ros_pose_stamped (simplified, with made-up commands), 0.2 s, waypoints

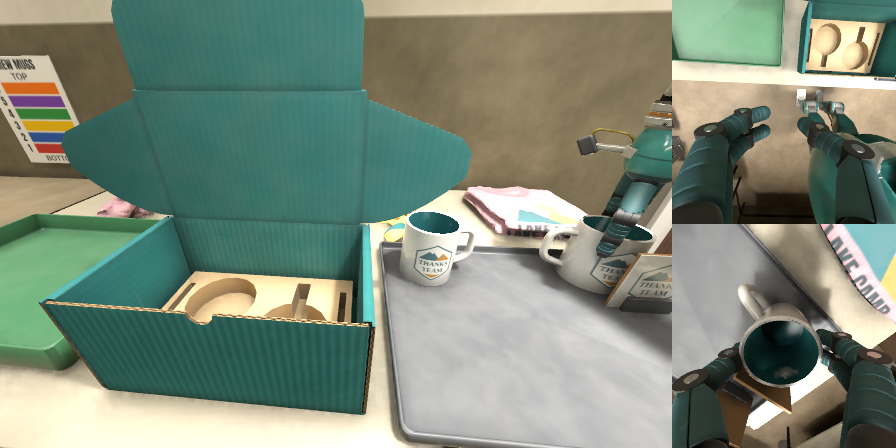R 560 -363 87, 1 1 -100, 73 -68 0, 71, tips 0 -48 146, 12 41 147, -12 40 146. L 288 310 348, 1 0 -100, 0 -100 0, 29, tips 0 24 145, 12 -23 146, -12 -23 146. Base. Head 6 29. Camera 199 9 280, 87 9 -48, 10 -100 0
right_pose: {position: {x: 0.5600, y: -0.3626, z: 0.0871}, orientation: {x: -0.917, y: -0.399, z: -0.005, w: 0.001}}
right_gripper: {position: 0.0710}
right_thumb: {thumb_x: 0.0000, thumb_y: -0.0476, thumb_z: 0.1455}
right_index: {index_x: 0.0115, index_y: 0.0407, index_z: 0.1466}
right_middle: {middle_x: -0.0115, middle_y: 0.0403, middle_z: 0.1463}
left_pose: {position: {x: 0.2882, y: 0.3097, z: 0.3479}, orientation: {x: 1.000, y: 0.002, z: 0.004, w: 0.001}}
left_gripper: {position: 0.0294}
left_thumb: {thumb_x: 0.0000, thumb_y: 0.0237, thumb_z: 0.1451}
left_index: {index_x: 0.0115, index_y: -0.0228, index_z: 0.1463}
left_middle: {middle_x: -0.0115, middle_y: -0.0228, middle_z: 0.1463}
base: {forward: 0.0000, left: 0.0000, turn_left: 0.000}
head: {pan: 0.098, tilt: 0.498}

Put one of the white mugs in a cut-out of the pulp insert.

right_pose: {position: {x: 0.5616, y: -0.3556, z: 0.1318}, orientation: {x: -0.917, y: -0.399, z: -0.005, w: 0.001}}
right_gripper: {position: 0.0569}
right_thumb: {thumb_x: 0.0000, thumb_y: -0.0185, thumb_z: 0.1408}
right_index: {index_x: 0.0115, index_y: 0.0155, index_z: 0.1417}
right_middle: {middle_x: -0.0115, middle_y: 0.0160, middle_z: 0.1416}
left_pose: {position: {x: 0.2883, y: 0.3094, z: 0.3479}, orientation: {x: 1.000, y: 0.001, z: 0.009, w: 0.000}}
left_gripper: {position: 0.0298}
left_thumb: {thumb_x: 0.0000, thumb_y: 0.0240, thumb_z: 0.1452}
left_index: {index_x: 0.0115, index_y: -0.0230, index_z: 0.1461}
left_middle: {middle_x: -0.0115, middle_y: -0.0230, middle_z: 0.1461}
base: {forward: 0.0001, left: 0.0010, turn_left: -0.001}
head: {pan: 0.094, tilt: 0.488}
